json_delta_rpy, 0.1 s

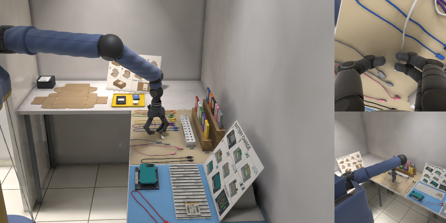R 192 -986 26, 0 -1 -100, 53 -85 0, 21, tips 0 -22 159, 15 21 160, -15 21 160. Base. Camera -1654 -1014 1012, 91 -2 -42, -1 -100 3

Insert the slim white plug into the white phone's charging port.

{"arm": {"position": {"x": 0.2, "y": -3.5, "z": 0.5}, "rotation": {"roll": 0.2, "pitch": 0.0, "yaw": -1.0}, "grip": 0.14}}
